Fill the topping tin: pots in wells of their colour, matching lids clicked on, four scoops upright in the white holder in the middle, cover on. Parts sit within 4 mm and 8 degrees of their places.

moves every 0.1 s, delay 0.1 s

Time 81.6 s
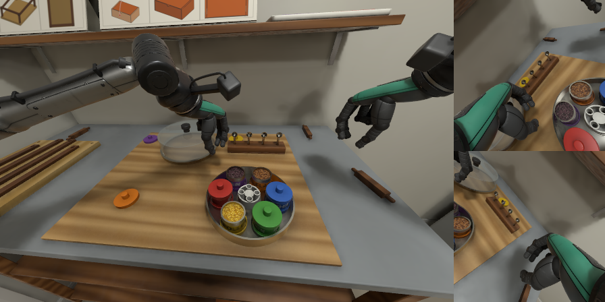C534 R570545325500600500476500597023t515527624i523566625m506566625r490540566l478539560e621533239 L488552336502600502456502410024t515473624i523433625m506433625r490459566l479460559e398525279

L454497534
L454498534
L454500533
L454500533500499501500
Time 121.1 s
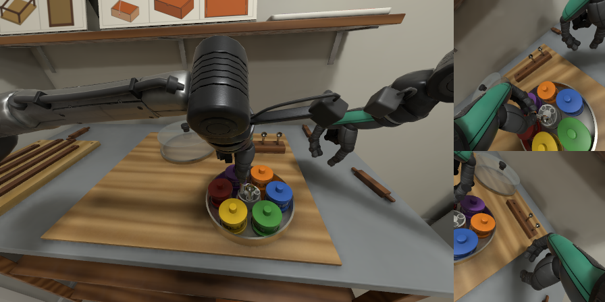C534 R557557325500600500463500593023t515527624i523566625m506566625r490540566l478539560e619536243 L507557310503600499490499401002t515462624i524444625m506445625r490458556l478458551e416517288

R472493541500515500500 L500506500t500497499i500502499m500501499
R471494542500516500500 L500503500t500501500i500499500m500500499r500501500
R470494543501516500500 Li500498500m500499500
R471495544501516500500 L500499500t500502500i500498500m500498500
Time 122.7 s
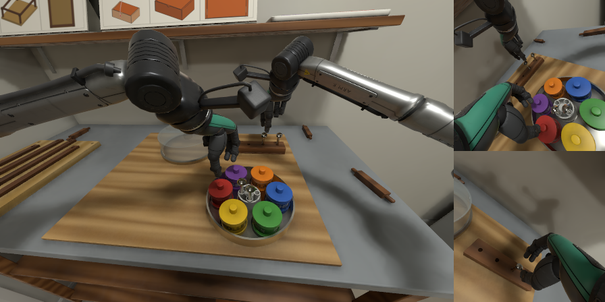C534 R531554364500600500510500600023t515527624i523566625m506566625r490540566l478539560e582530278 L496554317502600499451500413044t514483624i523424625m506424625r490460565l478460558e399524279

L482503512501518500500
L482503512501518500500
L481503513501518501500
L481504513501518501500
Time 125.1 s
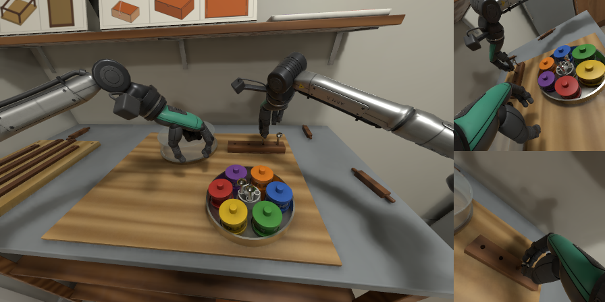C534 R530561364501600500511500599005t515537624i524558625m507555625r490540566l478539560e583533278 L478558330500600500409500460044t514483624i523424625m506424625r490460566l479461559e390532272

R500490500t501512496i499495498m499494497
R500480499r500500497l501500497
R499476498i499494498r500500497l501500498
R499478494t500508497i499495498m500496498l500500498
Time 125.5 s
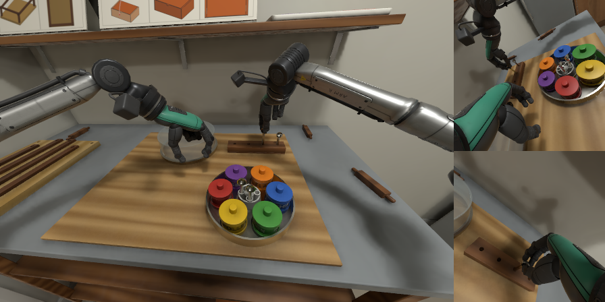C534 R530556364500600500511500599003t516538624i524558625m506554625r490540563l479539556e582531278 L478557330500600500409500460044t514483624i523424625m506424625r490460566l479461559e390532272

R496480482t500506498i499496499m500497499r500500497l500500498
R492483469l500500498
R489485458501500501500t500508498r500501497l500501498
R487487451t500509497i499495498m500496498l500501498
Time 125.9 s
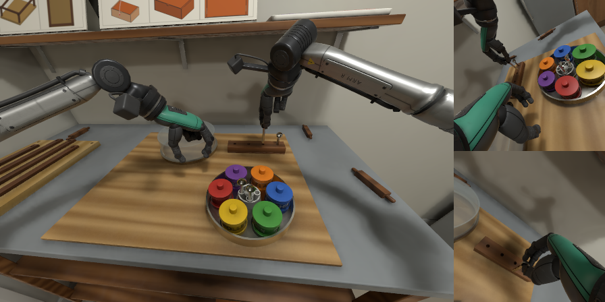C534 R528549355500600500511499599003t516538624i524558625m506554625r490540560l479540554e584528277 L478558330500600500409500460044t514483624i523424625m506424625r490460566l479461559e390532272

R487489447501500500500t500510497i498494498r500501498l500501498
R486491447m500495498r500501498
R486492447500500500500l500501499
R486494447r499501499
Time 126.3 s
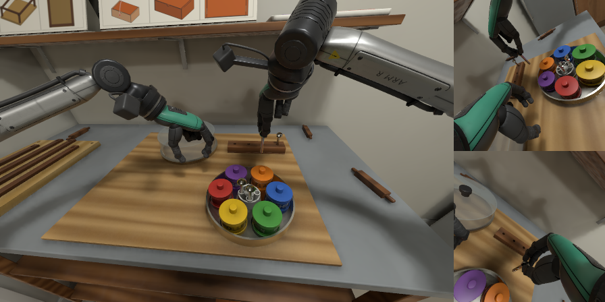C534 R522544334500600503511497599003t515538624i523558625m506554625r490541557l478541552e591527273 L478558330500600500409500460044t514483624i523424625m506424625r490460566l479461559e390532272

R486494448500500500500r499501499e507488494
R487495452e507476491
R490496462500500500500e505475491
R493498473e502485495
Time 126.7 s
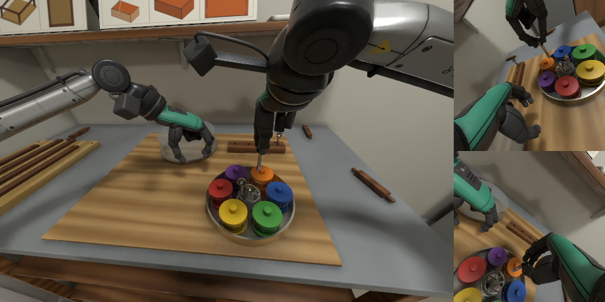C534 R517542313500600505511495599003t515538624i523558625m506553625r490542556l478542551e594519269 L478557330500600500409500460044t514483624i523424625m506424625r490460566l479461559e390532273

R496499486e500495499
Re499498500
R500499499
hold
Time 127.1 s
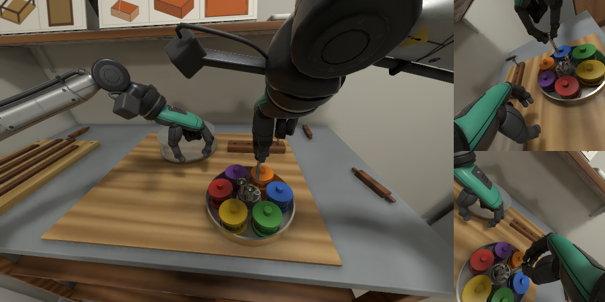C534 R515542309500600504511496599003t515538624i523558625m506553625r490542556l478542551e594517269 L478557330500600500409500460044t514483624i523424625m506424625r490460566l479461559e390532272

R500501499
R500508499
R501516498502500500500
R502519498
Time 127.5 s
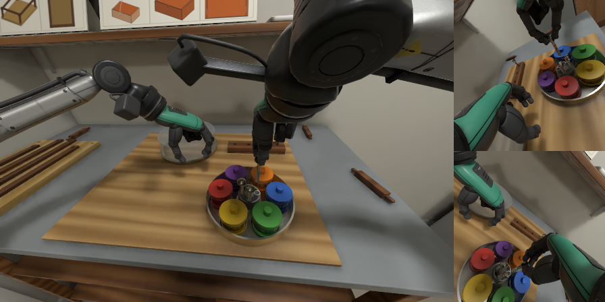C534 R516545309500600505511495599003t515538624i523558625m506553625r490542556l478542551e595519269 L478558330500600500409500460044t514483624i523424625m506424625r490460566l479461559e390532272

R501518498502499501500
R500516499
R500513499500500500500
R500510499
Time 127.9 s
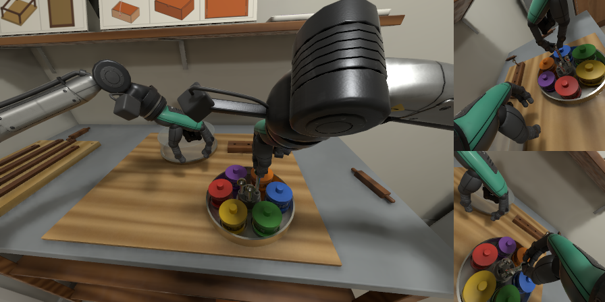C534 R516552309500600506510494599003t515538624i523558625m506553625r490542556l478542551e597521268 L478558330500600500409500460044t514483624i523424625m506424625r490460566l479461559e390532272

R500508499
R500505500
hold
hold
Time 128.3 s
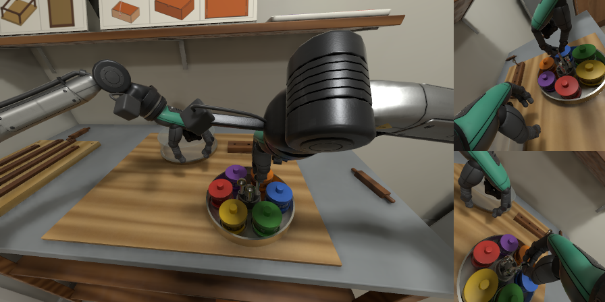C534 R516555308500600506511494599003t515538624i523558625m506553625r490542556l478542551e597523268 L478558330500600500409500460044t514483624i523424625m506424625r490460566l479461559e390532272

Rt499510496m500497498r500501500
R500500499
R500505499
R500510500
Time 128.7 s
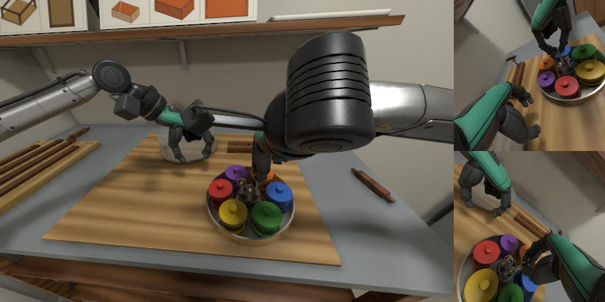C534 R516555308500600506511494599003t515538624i523558625m506554625r490543556l478542551e597523268 L478558330500600500409500460044t514483624i523424625m506424625r490460566l479461559e390532272

R500511500
R500509499t499507498i499495498m500497499
R500506499t500502500i500498500m500499500
Rt500499500i500501500m500501500
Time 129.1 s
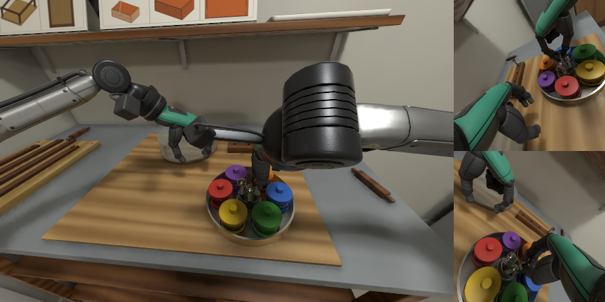C534 R516559308500600506511494599004t515537624i523558625m507554625r490543556l478542551e597525268 L478558330500600500409500460044t514483624i523424625m506424625r490460566l479461559e390532272

R500500500t500499500i500502500
Rt500499500i500502500m500502500
R500499500t500498500i500503500m500503500
R500497500t500497500m500503500
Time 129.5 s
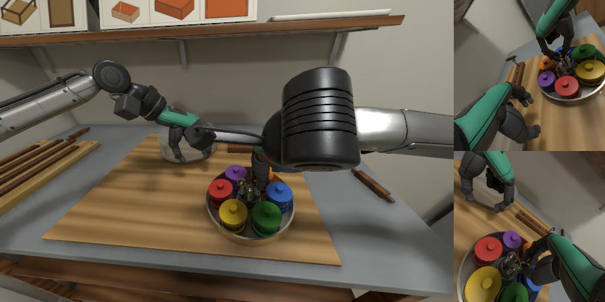C534 R516559308500600506511494599008t515536624i523561625m507556625r490543556l478542551e597525268 L478558330500600500409500460044t514483624i523424625m506424625r490460566l479461559e390532272

R500490500t500498500i500501500m500504500r500499501l500499501
R501483501t500498500m500504500r500498504l500499504
R504481508t500494500i500504500m500508500r500499503l500499503
R509483518499500500500m500506500r500499507l501499505
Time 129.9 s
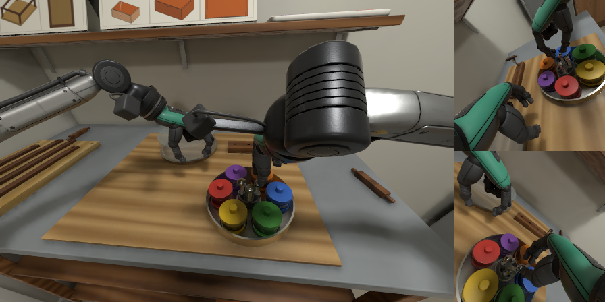C534 R516555309500600506511494599013t515533624i523562625m507561625r490541559l478541553e597524268 L478558330500600500409500460044t514483624i523424625m506424625r490460566l479461559e390532272

R516487531r500499505l501499504
R520492540499500500500r500499505l501499504
R523497544499500500500r500500502
R523500545499500500500r500500502
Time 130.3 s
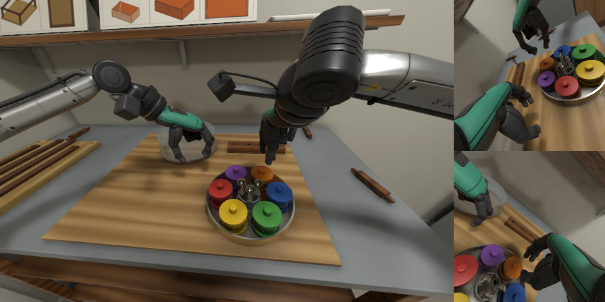C534 R524550325500600504511496599023t515528624i523566625m507566625r490540565l479539559e599523267 L478558330500600500409500460044t514483624i523424625m506424625r490460566l479461559e390532272

R523502546499500500500l500500501
R523504547
R523505546499500500500
R523506545
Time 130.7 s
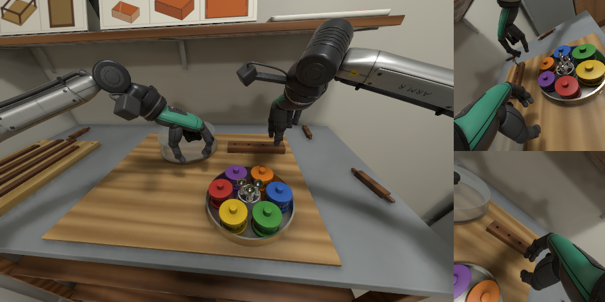C534 R533551341500600502510498599023t515528624i523566625m507566625r490540566l478539560e598525268 L478558330500600501409500460044t514483624i523424625m506424625r490460566l479461559e390532272

R522506543500500499500
R520506540500500499500
R515505531
R510504522500500500500
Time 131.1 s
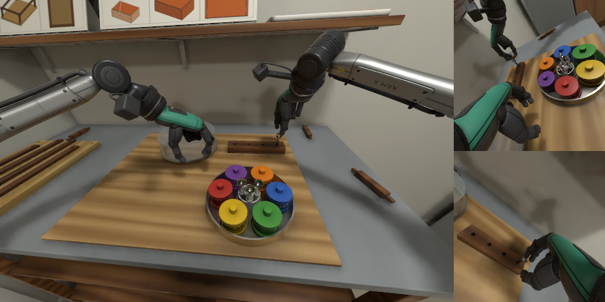C534 R541553359500600500510500599023t515528624i523566625m507566625r490540566l478539560e594526271 L478558330500600501409500460044t514483624i523424625m506424625r490460566l479461559e390532272

R505502511
hold
R500500500
hold
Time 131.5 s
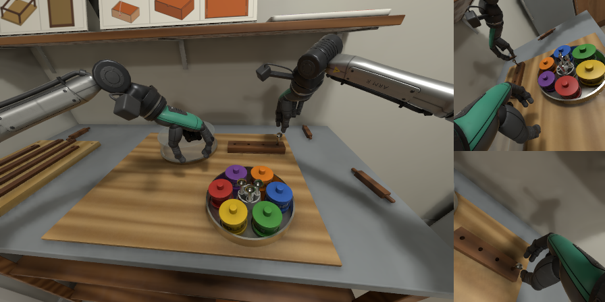C534 R543554363500600500510500599023t515528624i523566625m507566625r490540566l478539560e592527273 L478558330500600500409500460044t514483624i523424625m506424625r490460566l479461559e390532272

R500501500t500503500i500497500m500497500
R498505500t500505500i500495500m500495500
R497510500i500495500
R497513501t500504500i500495500m500495500
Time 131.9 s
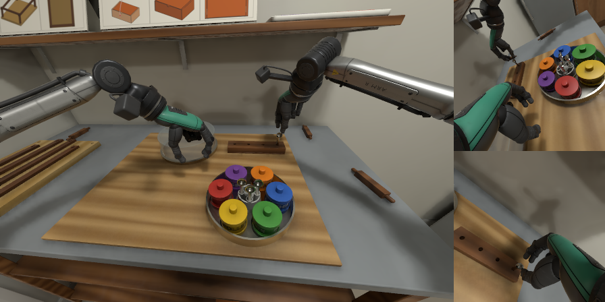C534 R543556363500600500510500599016t515531624i523562626m507562625r490540566l478539560e592527273 L478558330500600500409500460044t514483624i523424625m506424625r490460566l479461559e390532272

R498512501501501500500t500504500i500495500m500495500
R499509500t500504500i500495500m500495500
R500506500500500500500t500504500i500494500m500495500
Rt500504500i500494500m500495500
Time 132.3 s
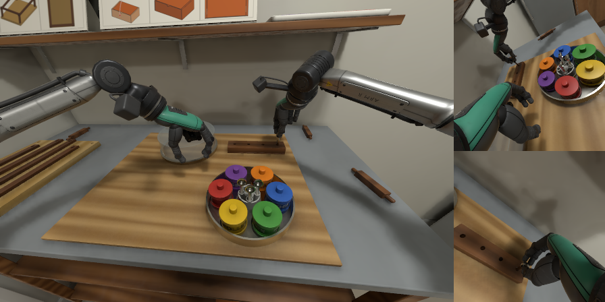C534 R542560363500600501511499599006t515535624i524557626m507557625r490540566l478539560e592529273 L478558330500600500409500460044t514483624i523424625m506424625r490460566l479461559e390532272

Rt500502499i500499499m500499499
Rt501507497i499498498m499499498r500500499l501500499
Rt501511496i499497498m499497498r500500497l501500497
R500498499t501512496i499495498m499495498
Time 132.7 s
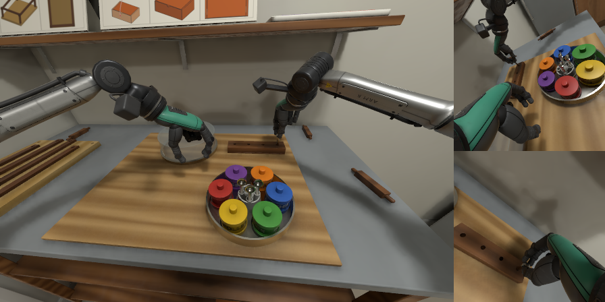C534 R542561363500600500511500599004t515536624i524556625m506556625r490540566l479539559e592529273 L478558330500600500409500460044t514483624i523424625m506424625r490460566l479461559e390532272

R500489499t501510497i499494498m500495498r500500497l501500497
R500480499r500500497l501500497
R499476498
R496478494r500500497l500500498
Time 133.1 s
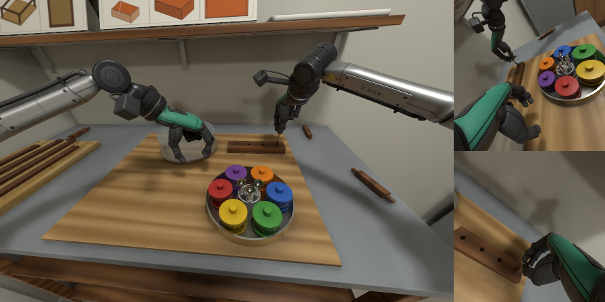C534 R542555363500600500511500599003t515537624i524555625m506555625r490540561l479539555e591527273 L478558330500600500409500460044t514483624i523424625m506424625r490460566l479461559e390532272

R490481484501500500500r500500497l500500498
R483483472
R477486462r500501498l500501498
R473487456501500500500
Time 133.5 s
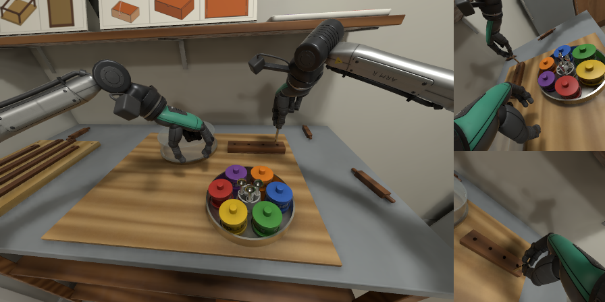C534 R537549355500600502511498599003t515537624i524555625m506555625r490540559l479539553e592525272 L478558330500600500409500460044t514483624i523424625m506424625r490460566l479461559e390532272

R471490453
R472492453r500501499l500501499
R471493453500500500500
R471494453
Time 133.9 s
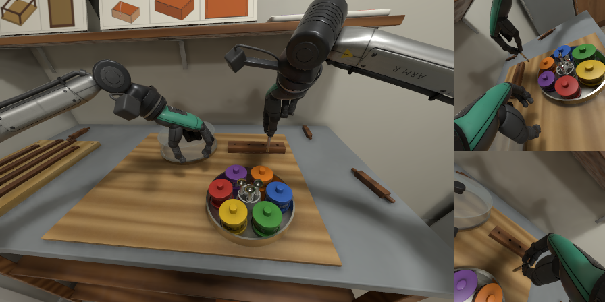C534 R524544334500600503511496599003t515537624i524555625m506555625r490541557l478541551e594521270 L478558330500600500409500460044t514483624i523424625m506424625r490460566l479461559e390532272

R471495454500500500500i498494498r499501499l500501500
R474496457500500500500
R479497466e492491503
R485498476e494492502
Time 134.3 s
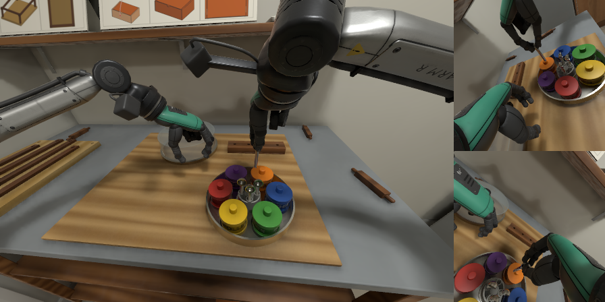C534 R514543317501600505511495599003t515537624i523555625m506555625r490542556l478542551e592518271 L478558330500600500409500460044t514483624i523424625m506424625r490460566l479461559e390532273

R492498488500500500500
R497499495
hold
hold
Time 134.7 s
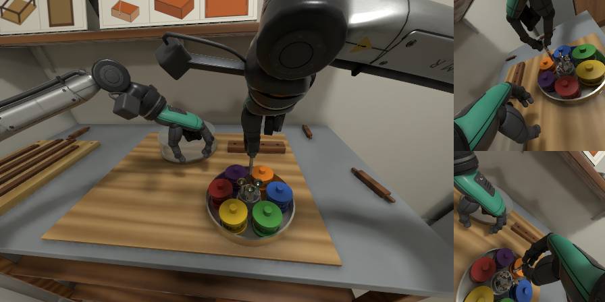C534 R512542314501600505511495599003t515537624i523555625m506555625r490542556l478542551e590517271 L478557330500600500409500460044t514483624i523424625m506424625r490460566l479461559e390532272

R500507500500500501500
R500515499501500501500
R500519499
R500518499501499500500
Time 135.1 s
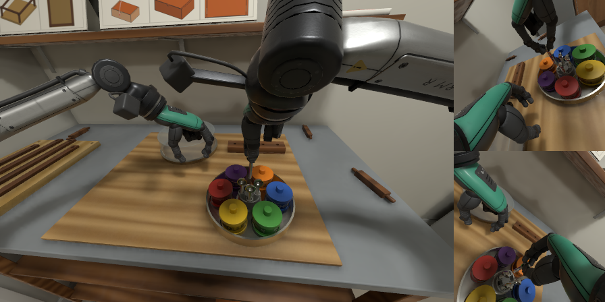C534 R512547314500600506511494599003t515537624i523555625m506555625r490542556l478542551e591519271 L478557330500600500409500460044t514483624i523424625m506424625r490460566l479461559e390532272

R500515499
R500513499501500500500
R500510500
R500508500
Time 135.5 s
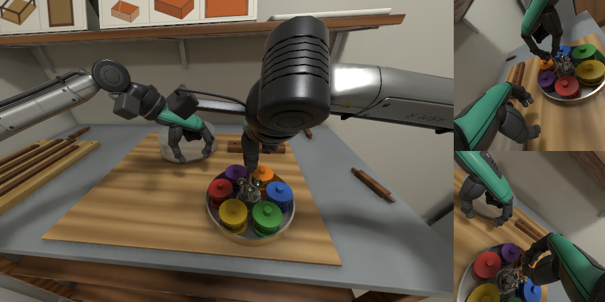C534 R512553313500600507510493599003t515537624i523555625m506555625r490542556l478542551e592522271 L478557330500600500409500460044t514483624i523424625m506424625r490460566l479461559e390532272

hold
hold
hold
hold
R500505500 L497497509500495501500
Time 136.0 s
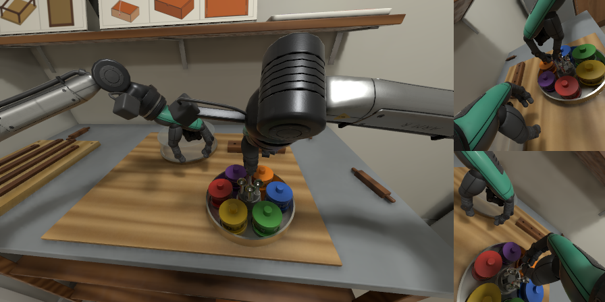C534 R512554313500600507510493599003t515537624i523555625m506555625r490542556l478542551e593522271 L478557330500600500409500460044t514483624i523424625m506424625r490460566l479461559e390532272

R500510499 L493494520499490501500
R500512499 L489492530499486500500
R500510500t500507498i499495498m500497499r500501499 L486490536500483500500
R499506500t500502499i500498499m500499499r500501500 L485489540501481500500
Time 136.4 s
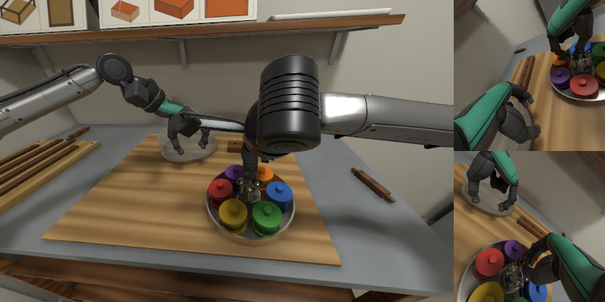C534 R512558313500600507511493599003t515537624i523555625m506555625r490542556l478542551e593524271 L475555339500600499416499446044t514483624i523424625m506424625r490460566l479461559e392531274

Rt500499500i500501500m500501500r500499500 L485489541501481500500e512490510
Rt500499500i500502500m500501500r500499500 L485490541500481500500
Rt500498500i500502500m500502500 L485490541500480501500
R500499500t500498500i500502500m500503500 L485492541501480501500
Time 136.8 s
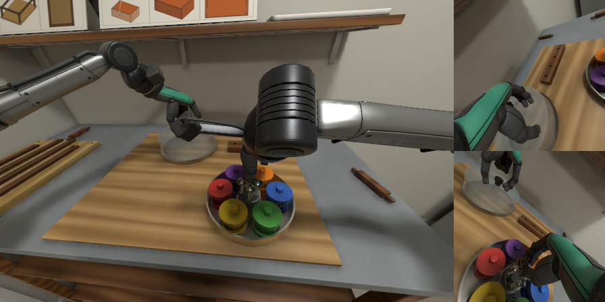C534 R511559313500600507511493599007t515535624i524557625m506557625r490542556l478542551e593524271 L468550359500600499436499423044t514483624i523424625m506424625r490460566l479461559e399527280

R501497500t500497500i500503500m500503500 L486494540501482500500
R501490500t500498500i500504500m500503500r500500501l500499501 L488497533501485500500
R503482501500499500500i500504500m500503500r500498503l500500503 L491500523501488501500
R511476503499496500500t500493500i500508500m500508500r500499506l500499504 L495500512501493501500
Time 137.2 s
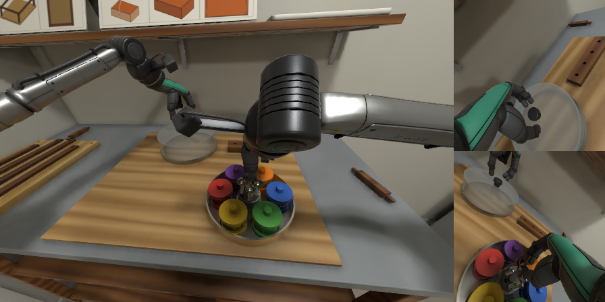C534 R512556314500600507510493599013t514533624i524561625m506560625r490541558l478541552e593523271 L463549372500600499455499411044t514483624i523424625m506424625r490460566l479461559e406525284

R522474507499493500500t501488500i500512500m500513500r500499504l501497504 L498500504
R534474512498491500500t501483500i500516500m500517500r500500503l501498504
R542475516498489499500t500482500i500517500m500518500r500500502
R547476517498488499500t500482500i500517500m500517500r500500502
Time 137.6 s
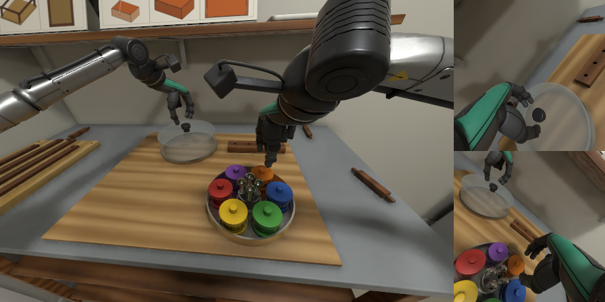C534 R522546317499600504500496600042t515519624i524576625m506576625r490540562l478539557e600522266 L463549374499600500457499410044t514483624i523424625m506424625r490460566l479461559e407525285

R548477517498488499500r500500502l500500502
R546479517498489499500r500500502
R543482516498490499500r500500502
R534486512498492500500
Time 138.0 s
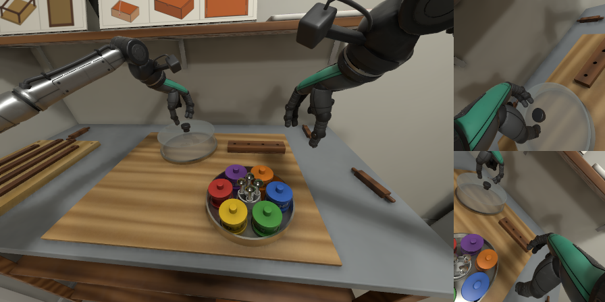C534 R543536325500600501481499598070t515504624i524589625m506589625r490540565l478539559e611524255 L463549374499600500457500410044t514483624i523424625m506424625r490460566l479461559e406525285

R524490508499494500500
R513495504
hold
R500499500
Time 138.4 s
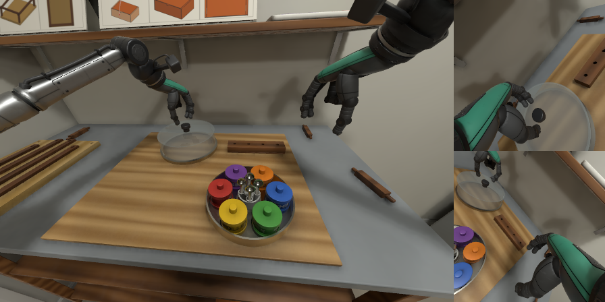C534 R550534327500600500476500597071t515504624i524590625m506589625r490540566l478539559e612524253 L463549374499600500457499410044t514483624i523424625m506424625r490460566l479461559e406525284

hold
L500500500t501497500i500503500m500503500
L501506500t501495500i500505500m500505500
L502512500t500495500i500505500
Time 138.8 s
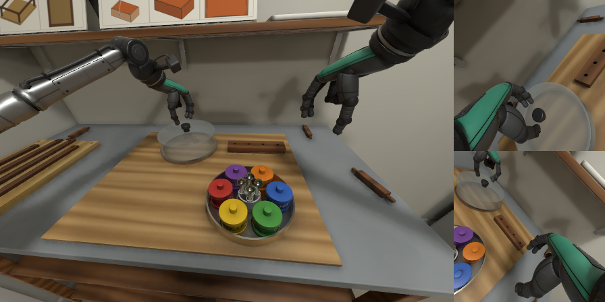C534 R550534327500600500476500597071t515504624i524590625m506589625r490540566l478539559e612524253 L463550374499600500457499410040t515481624i523426625m506426625r490460566l479461559e406525285

L501514500t500495500i500505500m500505500e496503497
L500512500t500496500i500505500m500505500
L500509499t500496500i500505500m500505500
L501507499500500499500t500496500i500505500m500505500
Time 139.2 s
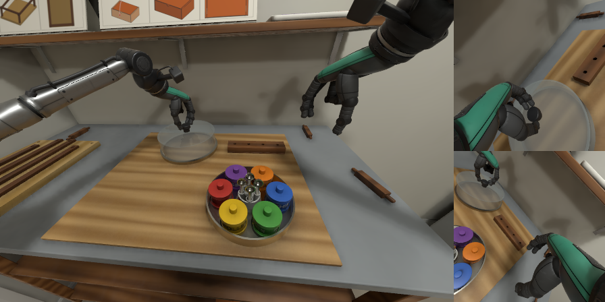C534 R550534327500600500476500597071t515504624i524590625m506589625r490540566l478539559e612524253 L463555374499600500457499410029t515476624i523432626m506432625r490460566l479461559e406526284

L500503500t500495500i500506500m500505500
Lt500495499i500503499m500502499
L500501500t502481495i499509497m500507497r500500498l500499498
Lt503469488i498515494m500513493r500500497l501500497
L500499499t504465486i498517494m500515493l501499497
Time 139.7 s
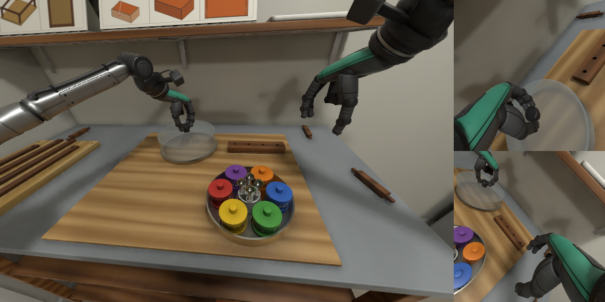C534 R550534327500600500476500597071t515504624i524590625m506589625r490540566l478539559e612524253 L463556374500600500457500410024t515474624i524435625m506435625r490460565l479461558e405527284

L501492498t504465486i497518494m499516494r500500497l501499498
L504484496t504466486r500500497l500500498
L511475487m499516493l500500498
L518470476r500500497l500500498
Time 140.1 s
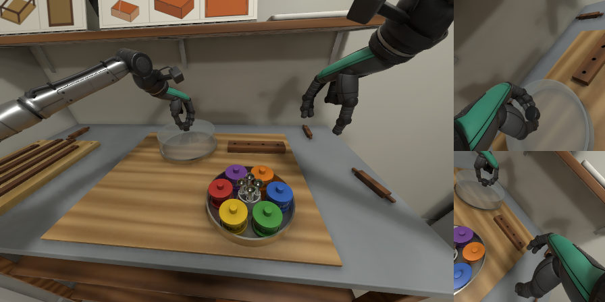C534 R550534327500600500476500597071t515504624i524590625m506589625r490540566l478539559e612524252 L464552372500600499457500410022t515472624i523435626m505436625r490460561l479460555e405525284

L524470468
L527473463500501500500i498519493r500499497l500499498e496488495
L529477461e497487495
L529479460e500488497
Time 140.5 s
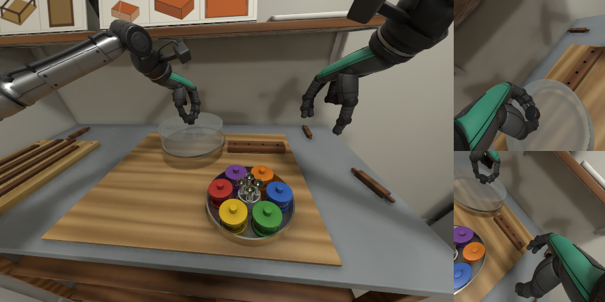C534 R550534327500600500476500597071t515504624i524590625m506589625r490540566l478539559e612524253 L474541359500600500456500410022t515472624i524435625m506436625r490459558l479460553e403520282

L531480460r500499498l500499499e502488498
L531483459e505489500
L531486459e507488501
L531485458r499499499
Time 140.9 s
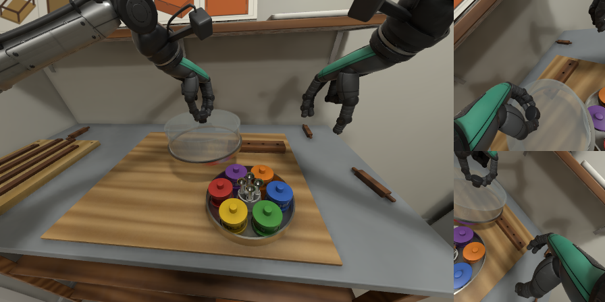C534 R550534327500600500476500597071t515504624i524590625m506589625r490540566l478539559e612524253 L485535344500600500456500410022t515472624i525435625m506436625r490458556l478459551e404517281

L532490457
L532492458
L532496458
L531501458e515489504
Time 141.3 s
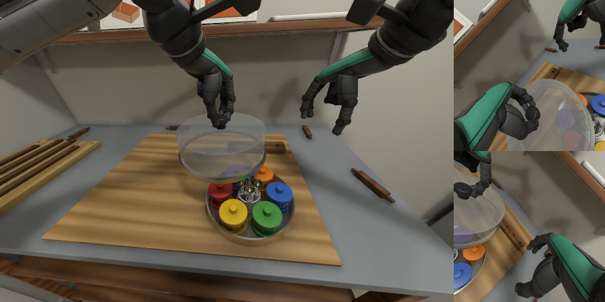C534 R550534327500600500476500597071t515504624i524590625m506589625r490540566l478539559e612524253 L498532327500600501456501410022t515472624i525435625m506436625r490458556l478458551e409513282

L528509462e515491504
L523516469e512495504
L514520481
L507517491
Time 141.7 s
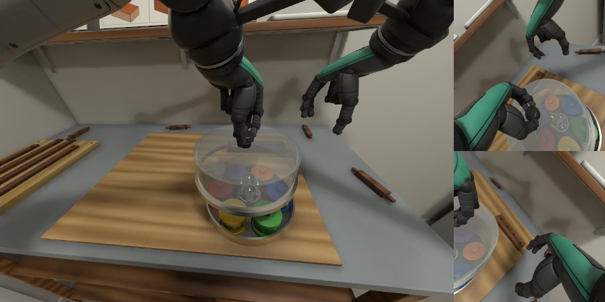C534 R550534327500600500476500597071t515504624i524590625m506589625r490540566l478539559e612524253 L510536310500600501456500410022t515473624i525435625m506436625r490457556l478458551e415509284

L502511496
hold
hold
hold
